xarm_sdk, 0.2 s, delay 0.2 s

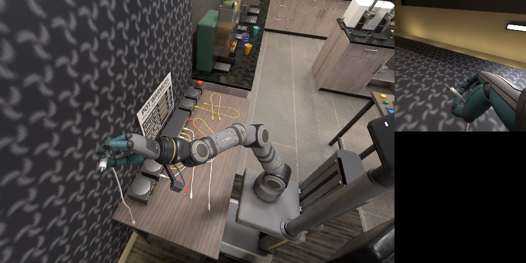R 533 354 1545, 80 59 -9, 8 4 100, 1, tips 15 29 91, 15 47 92, 6 38 52. Base. Camera 303 478 1850, 18 -62 -76, -95 -31 3
arm.set_servo_cartesian([533.4, 354.3, 1544.5, 95.1, -0.6, 126.0])
arm.set_gripper_position(12)
arm.move_thumb(14.9, 28.6, 90.5)
arm.move_index(15.4, 46.9, 91.8)
arm.move_middle(5.8, 37.8, 52.3)
base.move(0.0, 0.0, 0.0)

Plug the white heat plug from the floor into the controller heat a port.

arm.set_servo_cartesian([525.5, 351.5, 1540.1, 95.1, -0.6, 126.0])
arm.set_gripper_position(0)
arm.move_thumb(15.5, 44.5, 82.4)
arm.move_index(19.5, 30.8, 79.5)
